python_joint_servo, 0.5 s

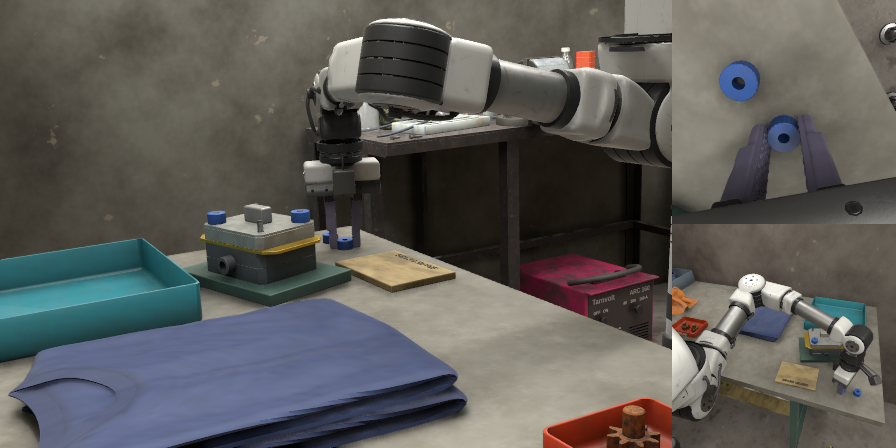R joints -27 105 93 116 78 81 2, 617 -233 14, 1 -1 -100, -100 -1 -1, 24. Torso joints 584. Base. Camera 696 1056 328, -5 -97 -22, -100 6 -6
arm.servo_j([-0.463, 1.834, 1.620, 2.019, 1.358, 1.410, 0.029])
arm.gripper.move(0.024)
torso.move(0.584)
base.move(0.000, 0.000, 0.000)

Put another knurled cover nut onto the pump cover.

arm.servo_j([-0.480, 1.912, 1.531, 1.987, 1.243, 1.461, -0.330])
arm.gripper.move(0.000)
